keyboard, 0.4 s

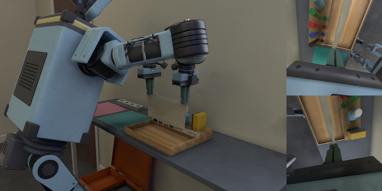R 170 257 990, -2 100 3, 77 -1 64, 3. L 32 257 1164, 3 100 -1, -77 1 -63, 3. Base. Camera 452, 0 23 97, 100 0 0

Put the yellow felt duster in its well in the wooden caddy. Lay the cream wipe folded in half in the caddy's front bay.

R> d6 f8 w5 z3 L> d6 f9 w4 z3
